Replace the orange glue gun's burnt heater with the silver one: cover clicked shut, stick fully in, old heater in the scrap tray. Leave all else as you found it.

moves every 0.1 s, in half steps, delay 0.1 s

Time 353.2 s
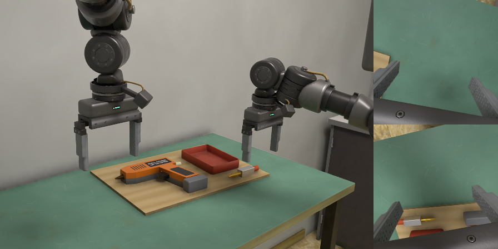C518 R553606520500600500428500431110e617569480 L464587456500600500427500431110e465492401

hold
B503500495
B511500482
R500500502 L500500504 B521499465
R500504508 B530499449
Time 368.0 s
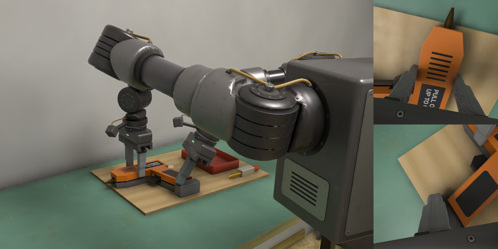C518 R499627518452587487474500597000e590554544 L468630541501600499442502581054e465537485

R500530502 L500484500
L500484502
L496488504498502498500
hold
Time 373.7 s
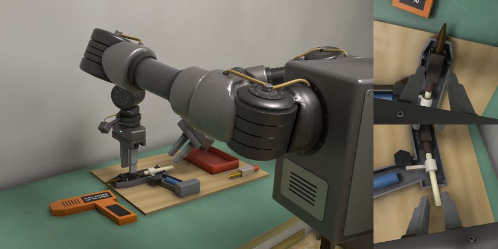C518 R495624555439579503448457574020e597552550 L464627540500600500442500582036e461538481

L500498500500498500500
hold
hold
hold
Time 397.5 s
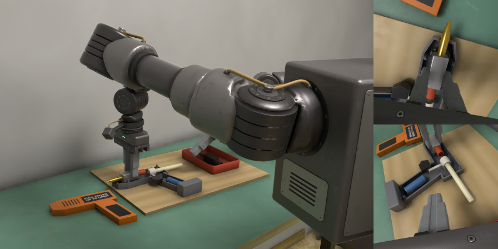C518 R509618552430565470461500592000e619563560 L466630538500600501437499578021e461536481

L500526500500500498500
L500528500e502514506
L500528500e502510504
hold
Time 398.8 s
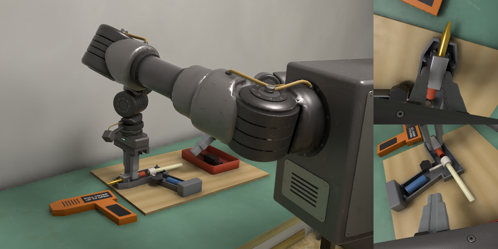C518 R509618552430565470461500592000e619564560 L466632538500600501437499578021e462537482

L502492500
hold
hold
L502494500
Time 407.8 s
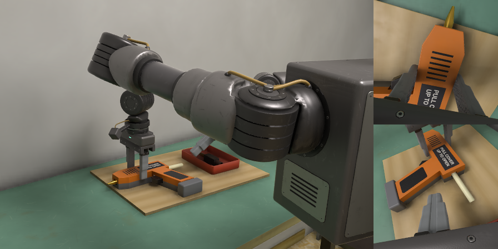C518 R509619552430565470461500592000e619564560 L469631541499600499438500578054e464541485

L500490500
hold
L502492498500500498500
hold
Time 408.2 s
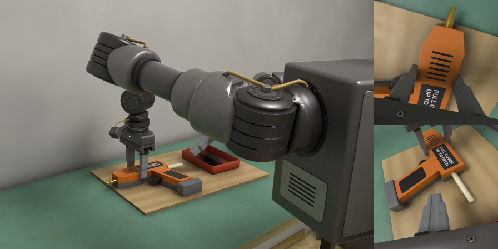C518 R509619553430565470461500592000e619564560 L469631541498600500438499578054e463540485

hold
L502494500
R500502504508500498500 L502500500
R498508514522500497500 L502510500
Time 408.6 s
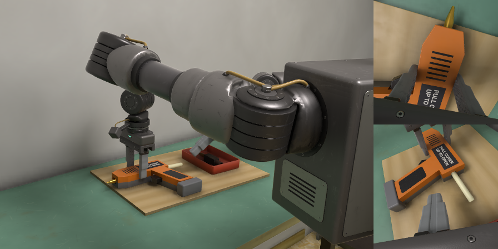C518 R509619553430565470461500592000e619563560 L469631541498600500438499578054e463540484

R491516530542498493500 L502514498
R487526546562496488500 L498510500
R484532560575496480500
R484534564579496474500
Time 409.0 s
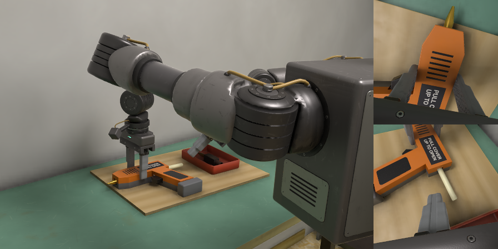C518 R507622559434575491459474587000e615558559 L469631541500600499438500578054e464541485

R486538558573496474500
R489546546557496476500
R489546528537498483500
R486538508
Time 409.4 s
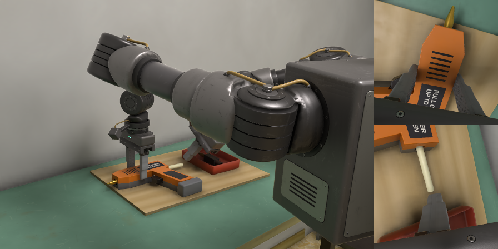C518 R505630569447581524449446568000e601552553 L469631541500600499438500578054e464541485

R482526491
R479512483
R475504481 L500512500
R475498481500500498500
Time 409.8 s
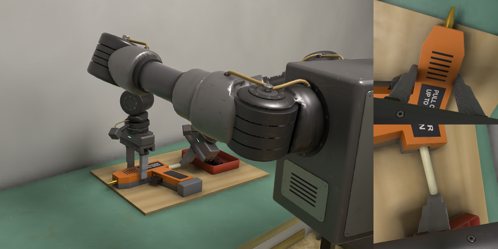C518 R501634568448581528449445565000e595555549 L469631541500600499438500578054e464541485

R477498483 L502512502
R479496483 L504512502
R475496477 L506512504
R473496477 L508512506
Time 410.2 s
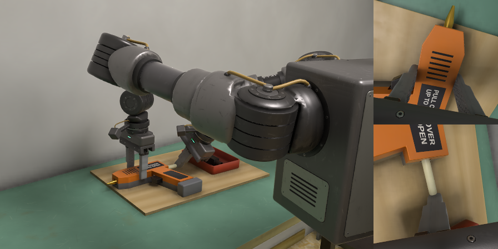C518 R498634565450582529448445565000e591555546 L469631541500600499438500578054e464541485

R473496479
R475498481 L510512508
R481500483
hold
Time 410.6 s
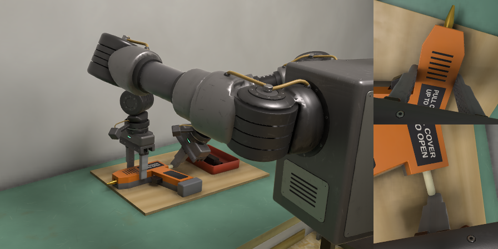C518 R495633564451582530448445565000e588555543 L469631541499600499438500578054e464541485

hold
R486500486 L508508506
R490500492 L506506504
R498500498 L504504502
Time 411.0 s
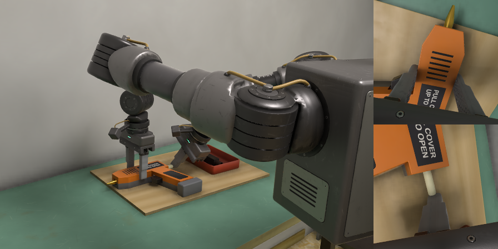C518 R496633564451582530448445565000e588555543 L469631541499600499438500578054e464541485

R506498504 L500502500500500498516
hold
hold
hold
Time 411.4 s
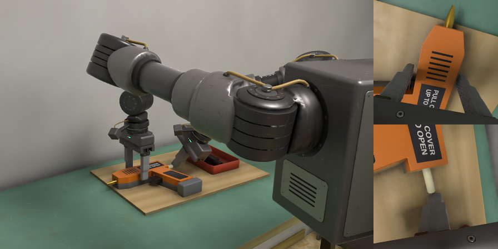C518 R496633564449581528448445565000e590555544 L469632541500600499438501578070e463541485

R502498500 L500498500
R510490500 L500486500
R520476503500500502540 L500468498500500500540
R536448505500500502540 L496436494e498452488
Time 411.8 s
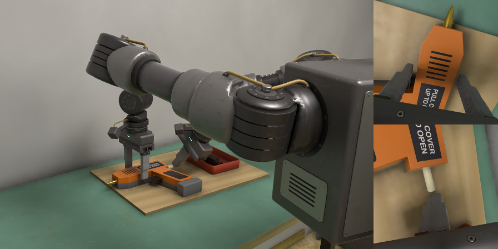C518 R497632564449581528448445565000e590554545 L469630541500600499438501578077e463541485

R548424507500500500540 L490412486e499428480
R548406507500500500540 L477404471e489422464
R542404507500500500540 L467414457
R528424505500500498540 L467438459
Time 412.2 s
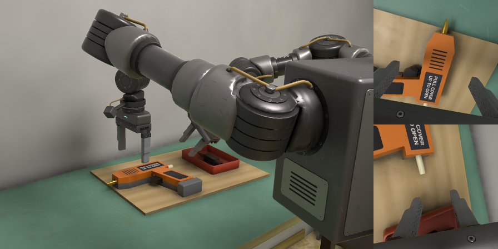C518 R506617566448581528449444565052e599544551 L466614538500600500438500578110e462529480

R516452502500500498540 L475460471e489468470
R506478502500500498536 L486482488e498478486
hold
L502500500
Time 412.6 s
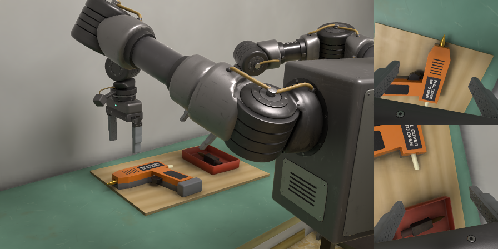C518 R509608566449581528448445565109e604536552 L462607533500600499438501578110e459522474

hold
hold
hold
hold
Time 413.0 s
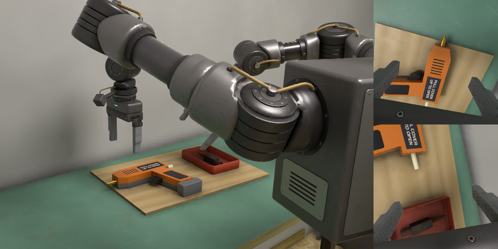C518 R509608567449581528448445565110e604536552 L462607533500600499438501578110e460521474

R502500500
hold
hold
hold
hold
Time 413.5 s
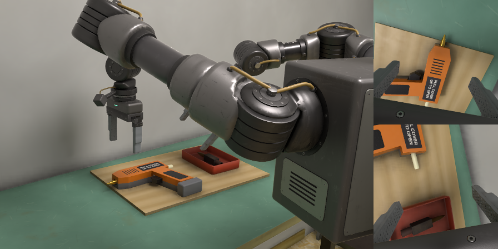C518 R509608567449581528448445565110e604536552 L462607533500600499438501578110e460522474

hold
hold
hold
hold
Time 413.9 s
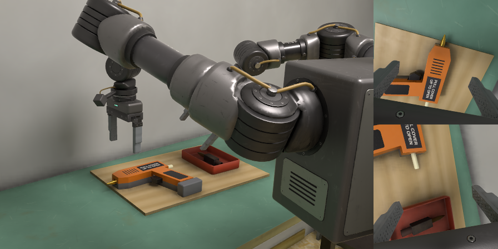C518 R509608567449581528448445565110e604536552 L462607533500600499438501578110e460522474

done
